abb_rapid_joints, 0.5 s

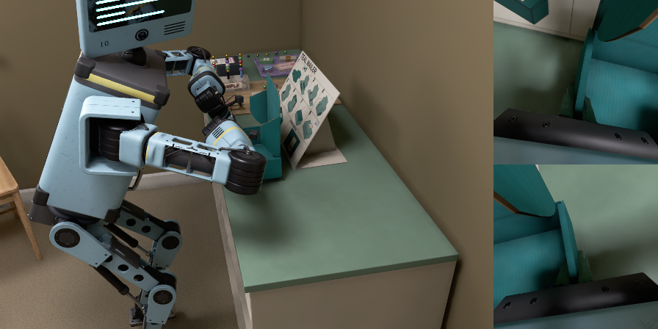R joints 107 28 -100 128 38 -93 104, 452 -82 42, 58 -1 -82, -3 -100 0, 9. L joints 102 43 -96 135 36 -88 93, 446 149 41, 56 -1 -83, -3 -100 0, 9. Torso joints 387. Base. Camera 225 -1413 918, 12 84 -53, 98 -17 -5
T_ROB_R: MoveAbsJ [106.8,28.1,-100.0,128.3,38.2,-93.1,104.3], vmax, fine, tool0;
T_ROB_R: g_MoveTo 9.2;
T_ROB_L: MoveAbsJ [102.3,43.3,-96.0,135.4,35.6,-88.4,93.4], vmax, fine, tool0;
T_ROB_L: g_MoveTo 9.1;
Set_torso [387.0];
Set_base [0.0,0.0,0.0];

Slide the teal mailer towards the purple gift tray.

T_ROB_R: MoveAbsJ [106.7,28.0,-100.0,128.3,38.0,-93.2,104.5], vmax, fine, tool0;
T_ROB_R: g_MoveTo 6.5;
T_ROB_L: MoveAbsJ [102.3,43.2,-95.9,135.4,35.8,-88.3,93.4], vmax, fine, tool0;
T_ROB_L: g_MoveTo 7.0;
Set_base [2.2,84.2,0.0];
